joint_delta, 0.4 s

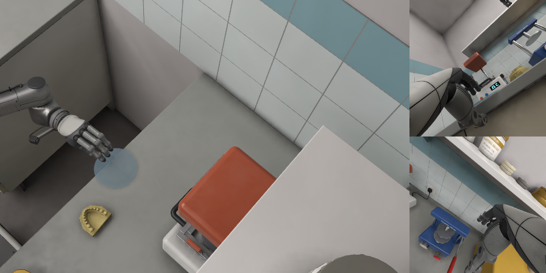R joints 117 44 -68 113 89 -96 95, 548 35 582, 0 0 -100, 100 0 0, 104, tips 9 -10 133, 25 112 135, 7 113 135, -11 113 131. L joints -24 5 61 87 130 -68 -105, 271 587 3, 90 8 -42, -42 -3 -91, 55, tips 13 -16 134, 25 -87 135, 6 -87 135, -11 -85 131. Torso joints 893. Camera 758 298 1389, -20 35 -91, 75 65 8

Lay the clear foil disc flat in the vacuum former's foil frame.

L519502519466531460479485t501492500i500510500m500510500r500509500
